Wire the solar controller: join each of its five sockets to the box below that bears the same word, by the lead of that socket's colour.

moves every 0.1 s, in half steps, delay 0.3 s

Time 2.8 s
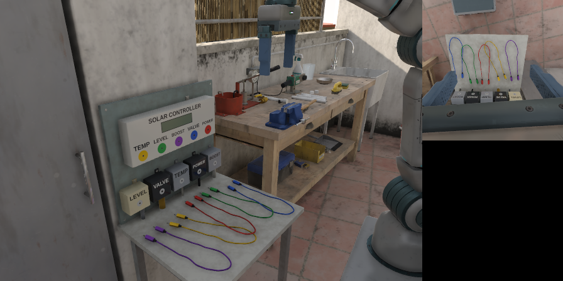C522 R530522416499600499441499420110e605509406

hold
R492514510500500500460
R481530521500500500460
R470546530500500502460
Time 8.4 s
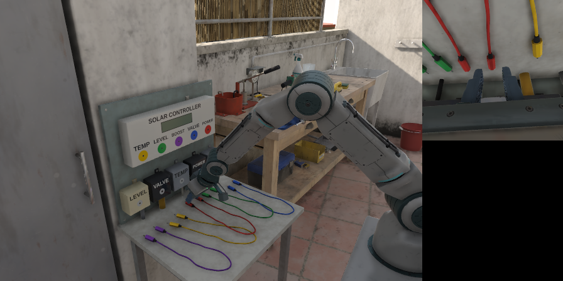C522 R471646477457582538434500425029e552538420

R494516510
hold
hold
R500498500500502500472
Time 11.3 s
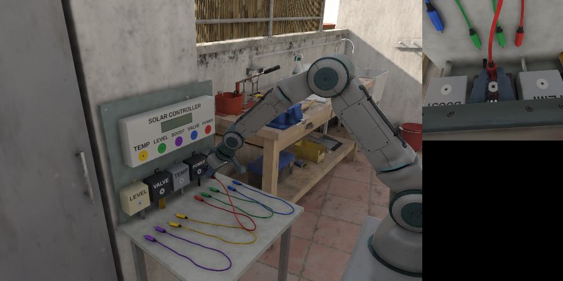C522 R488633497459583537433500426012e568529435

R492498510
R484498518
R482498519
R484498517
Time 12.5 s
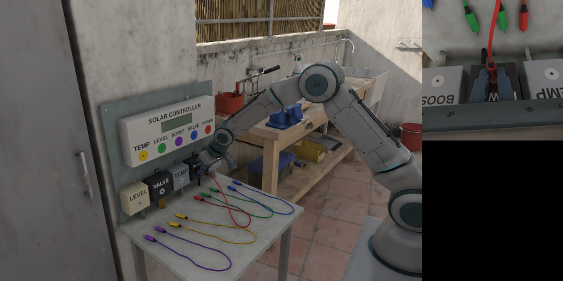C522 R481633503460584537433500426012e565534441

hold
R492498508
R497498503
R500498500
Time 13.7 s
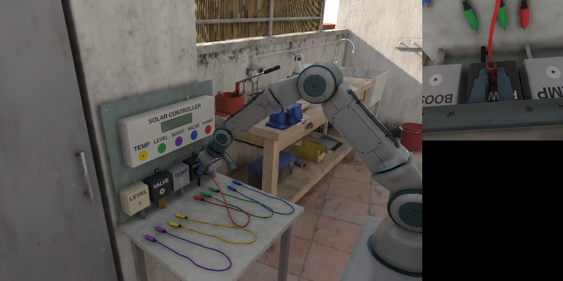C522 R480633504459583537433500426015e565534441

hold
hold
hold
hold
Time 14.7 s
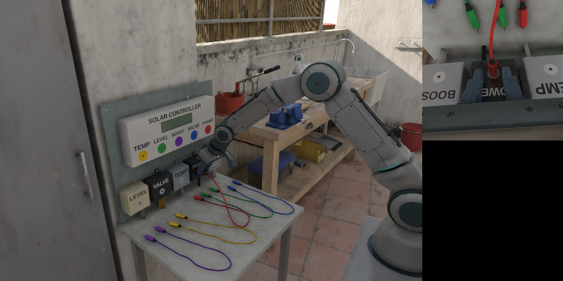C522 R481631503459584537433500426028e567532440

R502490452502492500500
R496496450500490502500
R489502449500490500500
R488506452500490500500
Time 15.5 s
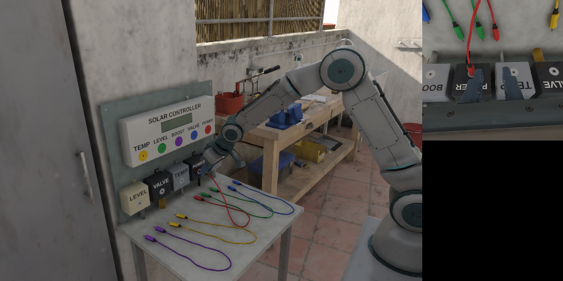C522 R484623484456583534440500420028e573524429

R479520456500490500500
R477522458500490500500
R476524461500490502500
R476526463500490502500
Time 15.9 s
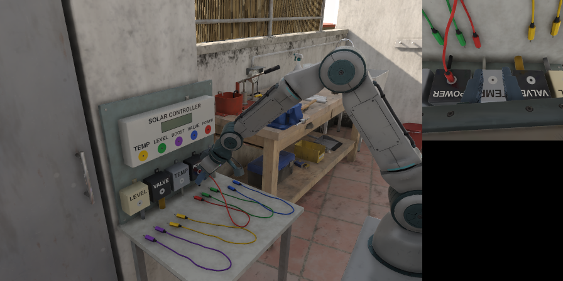C522 R480626474452583530447500416028e571524426

R477530465500490500500
R478532469500492500500
R477534475500494502500
R478538479500494500500
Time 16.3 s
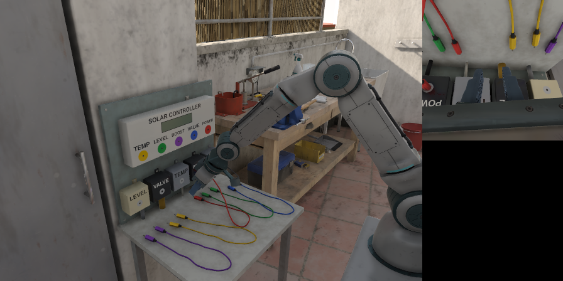C522 R475631466450582527453500412028e567526424

R480538486500496500500
R486534493
R493520496
hold
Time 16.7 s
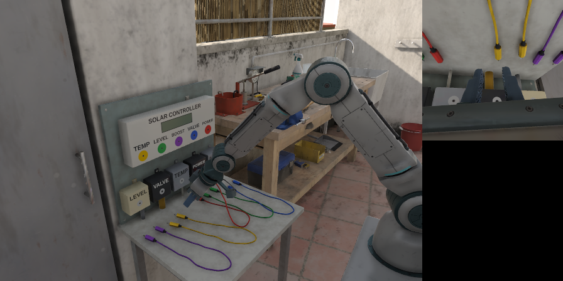C522 R471638460448582525457500410028e561531423

hold
R495512503
R487524505
R482530509
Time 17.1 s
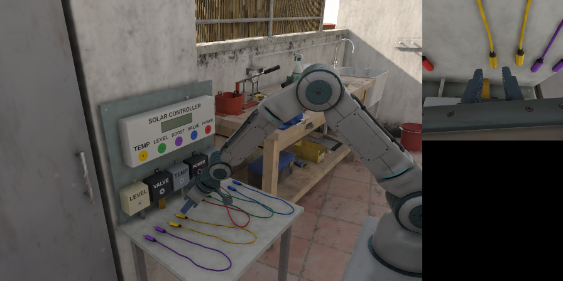C522 R468644459448582524458500409028e557533422

R480528509
R482528509
R485526508
R491514504
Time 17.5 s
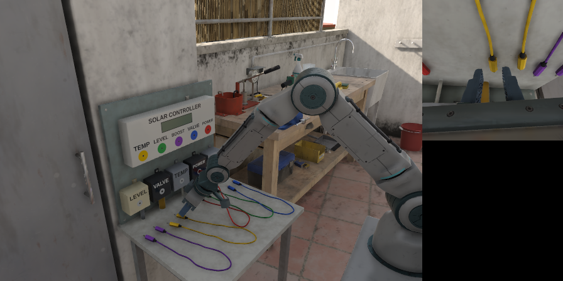C522 R466647460448582524458500409028e554537423

hold
hold
R500500500500500500472
hold
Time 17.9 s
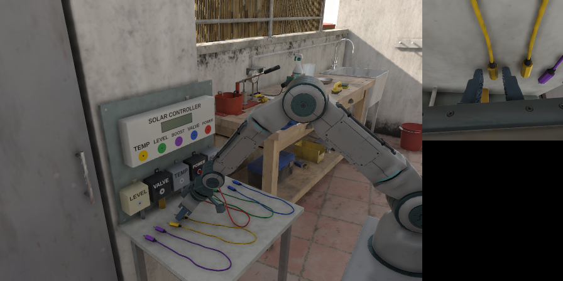C522 R462653461448582524458500409028e550541424

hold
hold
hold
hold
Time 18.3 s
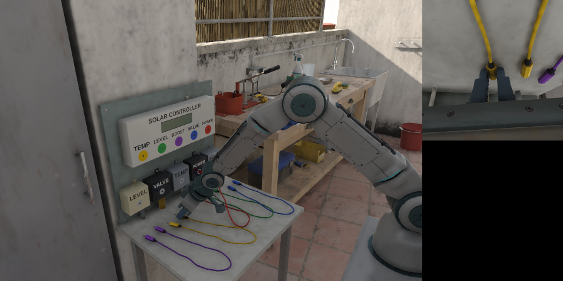C522 R462653461448582524458500409012e550541424

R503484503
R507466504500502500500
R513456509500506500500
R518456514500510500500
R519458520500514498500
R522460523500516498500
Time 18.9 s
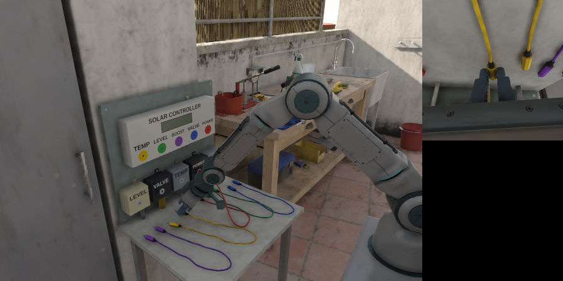C522 R463648462448582525457500410013e552539424

R523464527500516500500
R524466529498518500500
R523470535498518499500
R520474540500518498500
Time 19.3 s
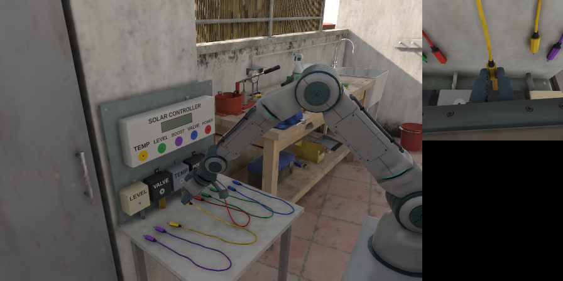C522 R467640466451582529449500414013e556534422

R511480545500518498500
R501486543500516498500
R492494541500510500500
R486500533500504500500
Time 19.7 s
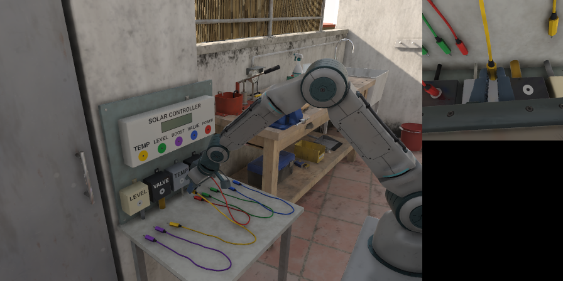C522 R472633474456583535437500422012e560531421

R488500517
hold
R500500500
hold
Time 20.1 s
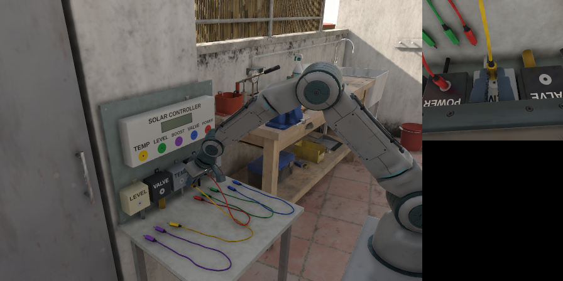C522 R470632482459583537433500426012e558533424

hold
R498500500497500497500
R497500503494500493500
R493502506492500492500
R493500506492500494500
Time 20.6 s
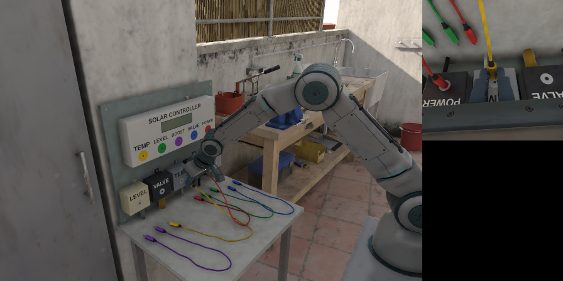C522 R470632482459583537433500426012e557534424

R491500506
R492500508500500498500
R488500509
R486498512
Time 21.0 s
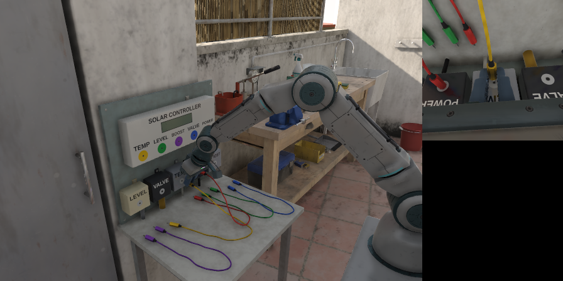C522 R469633483463587533433500426012e557536428

R487500514
R482498517
R480498519
R480498519
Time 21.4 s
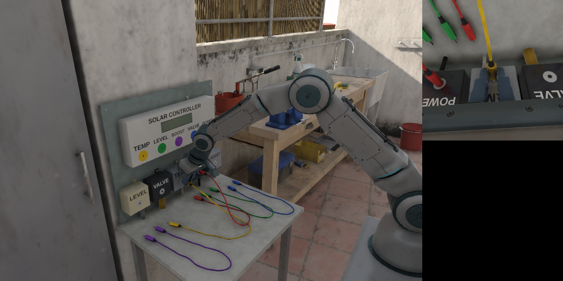C522 R467633484465588532433500426012e555538430

R480498519
R482498517
hold
hold
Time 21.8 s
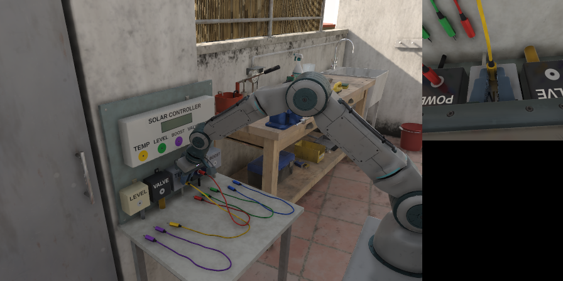C522 R465633486466589531433500426012e554540432

R490498509
R495498505
R500498500
R505498497
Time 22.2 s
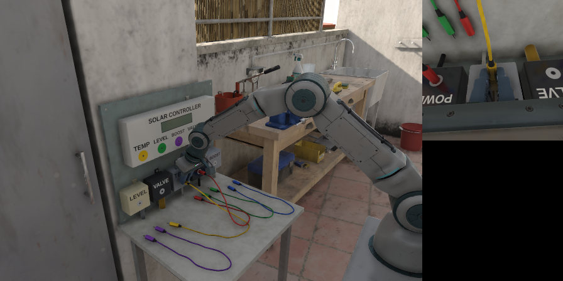C522 R464633486466589531433500426012e553541432

hold
hold
R504498499500502498516
R502498501
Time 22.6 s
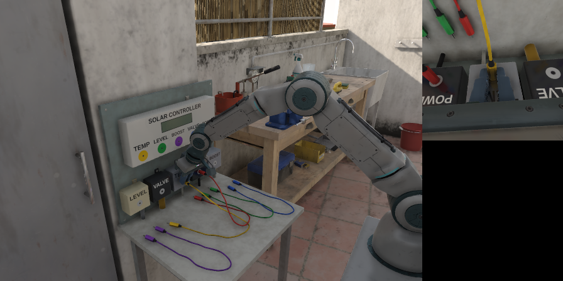C522 R464633486464588532433500426012e554539431

R500498502500500500500
hold
R500500500
hold
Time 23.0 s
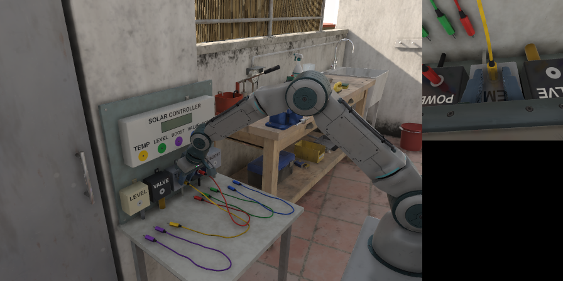C522 R465633486465588533432500426028e554539431

hold
hold
R509486494
R517470485
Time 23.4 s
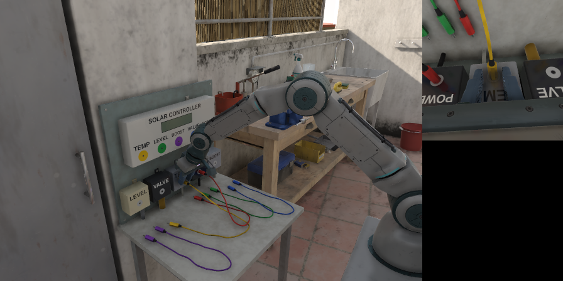C522 R465633486464588533433500426028e554539431

R521460476
R521462470
R515470463500498500500
R510480456
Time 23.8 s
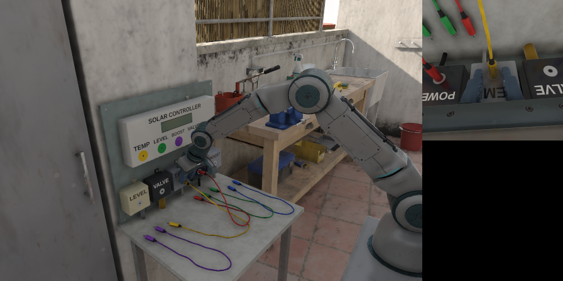C522 R466631485464588533433500426028e556537430

R500490452502496501500
R492494451502494501500
R488498452502494501500
R486502454500496502500
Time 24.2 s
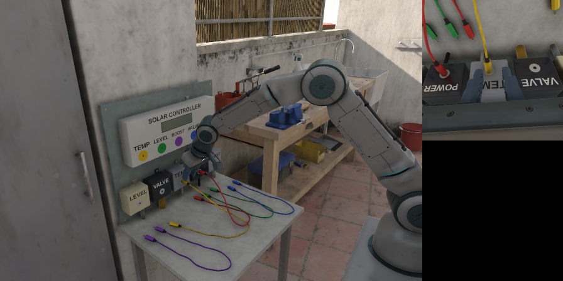C522 R470623477464587532433500425028e561531425

R484506453500496502500
R482506453503494503500
R480508453503494503500
R480510452500494502500
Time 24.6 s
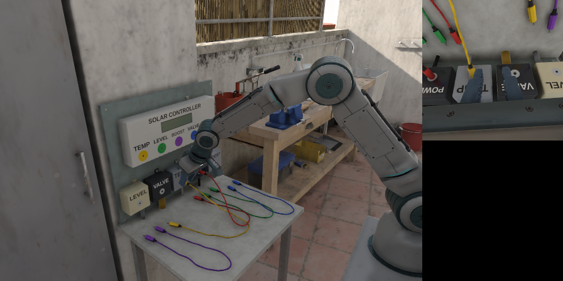C522 R468623467461586532436500423028e561529419

R478512452500496502500
R476514454502494501500
R476516454503494503500
R477516456501494504500
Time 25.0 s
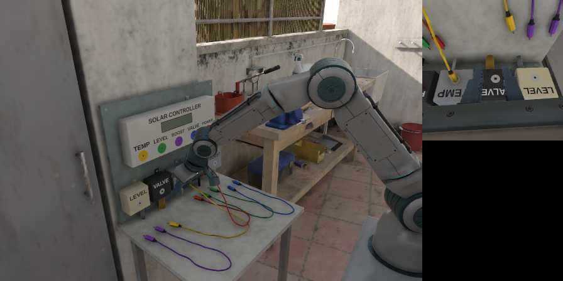C522 R463625457458585532439500420028e560530413

R477518458500496502500
R474518461502496501500
R474520461502494501500
R476524463501494504500
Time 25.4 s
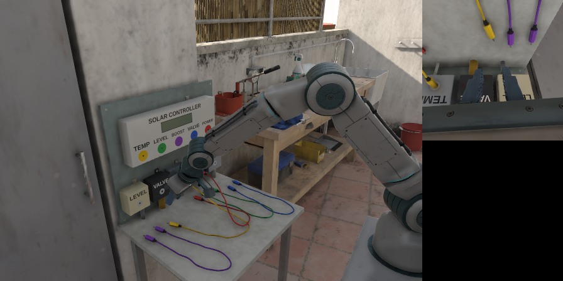C522 R458628447455584531443500418028e557532408

R475526465501496504500
R475528467500496502500
R474532471500496502500
R478536477500496502500
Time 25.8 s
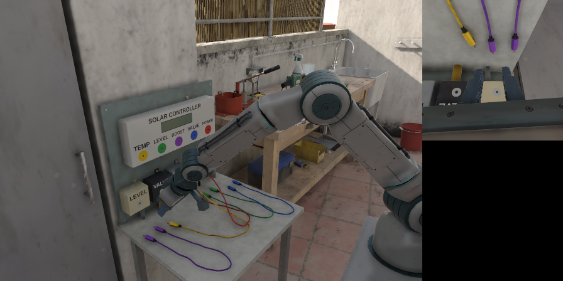C522 R453632439453583530446500416028e552535403

R482536484
R485530491
R491518498
hold
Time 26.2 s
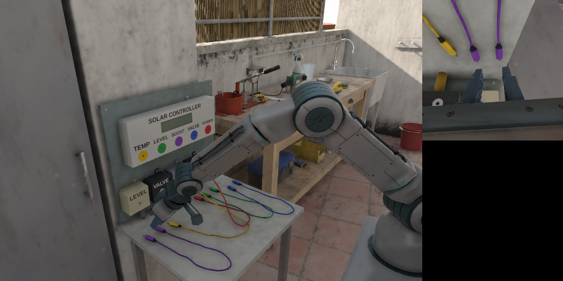C522 R448639432451582530448500415028e547541399

R500500500
hold
R500502500
R495512503
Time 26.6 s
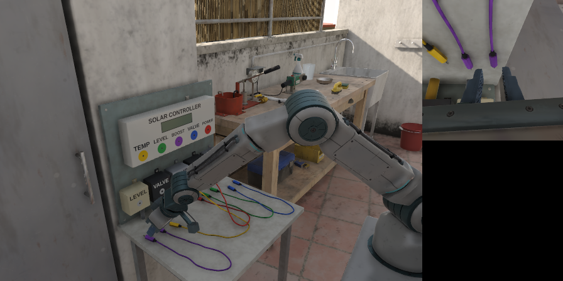C522 R446643431451582529448500414028e545544398

R487522507
R484528510
R484530510
R484528510
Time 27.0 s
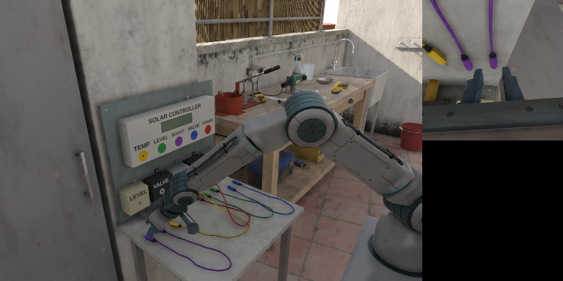C522 R445644431451582529448500414028e544545399

R485526508
R491514504
hold
hold
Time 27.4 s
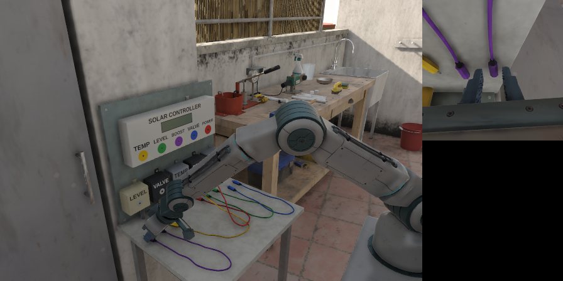C522 R442651433451582529448500414028e540551400

R500498500500498500472
hold
hold
hold
hold
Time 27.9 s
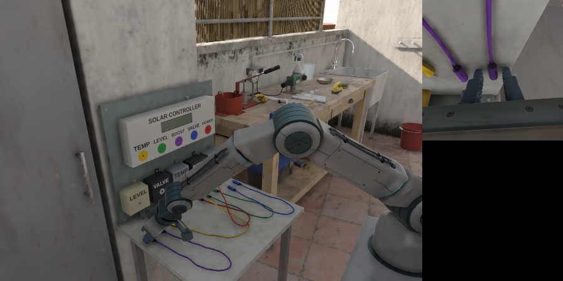C522 R441653434451582529449500414017e539552401

hold
R511486495
R522472490
R533460485500502500500
R538456488
R540456494500504500500
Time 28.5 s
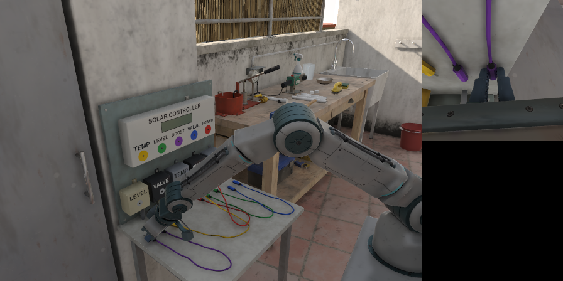C522 R441652434451582529449500414012e540551401

R539458500
R537460507500504498500
R536462512500504498500
R535464516500504498500
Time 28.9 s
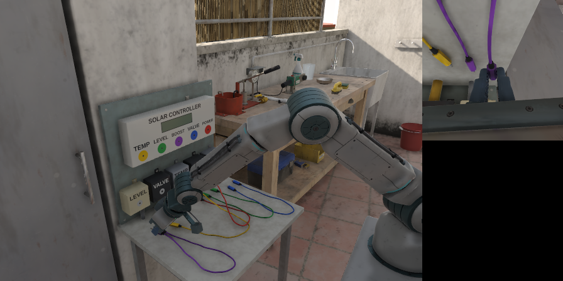C522 R449643431451582530448500415012e547542397

R535464518500504500500
R534464522500504500500
R535464526500504500500e534470518
R535464530500506498500
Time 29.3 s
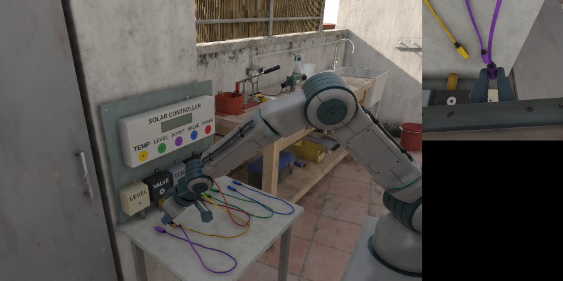C522 R456636433452582531446500416012e554534398

R533466533500506498500
R529468532500504500500
R527470534500504500500
R526468537500506498500
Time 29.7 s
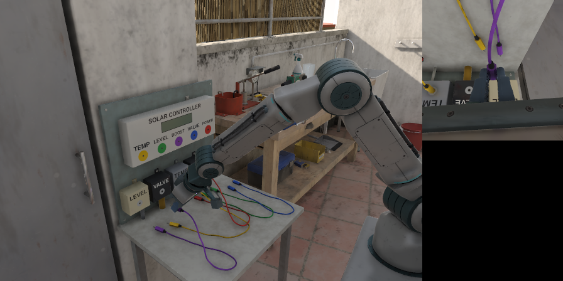C522 R464627439453582532443500418012e561528401

R526468537500506498500
R524468539500504500500
R523468542500504500500
R520470545500506500500
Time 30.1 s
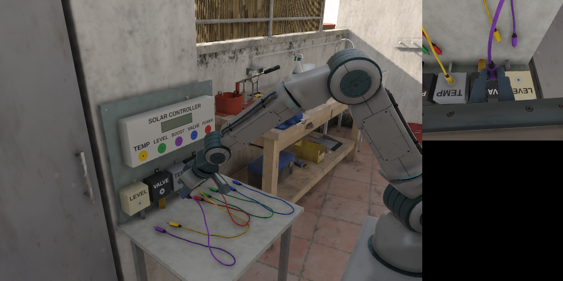C522 R469621445455582534440500420012e567524404

R515470544
R513470542500504498500
R511470543500504500500
R507470546500504500500
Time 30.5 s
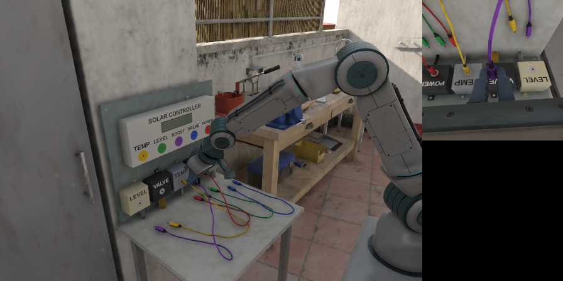C522 R475613455456583535437500422012e572521408

R505470546500504500500
R499472546500504500500
R493472545500504500500
R487470547
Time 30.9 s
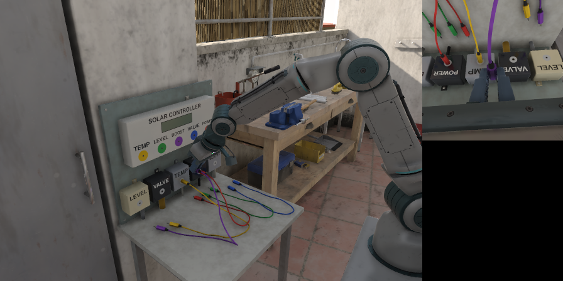C522 R477608463457583536435500424012e575520412

R483470546
R479474538
R481480530
R487488516
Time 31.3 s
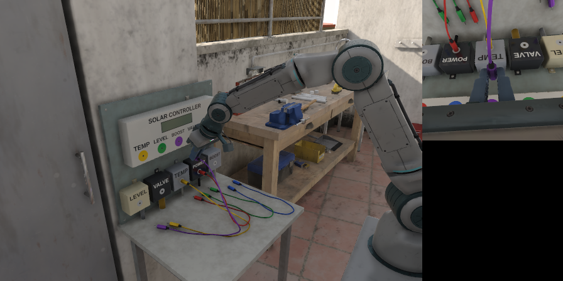C522 R476602473459583537433500426012e574520417

hold
hold
hold
hold
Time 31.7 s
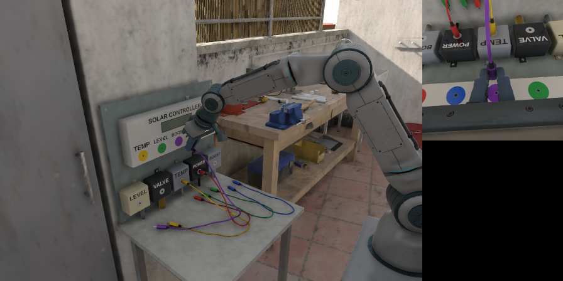C522 R472597480459583537433500426012e572523420

hold
hold
hold
hold
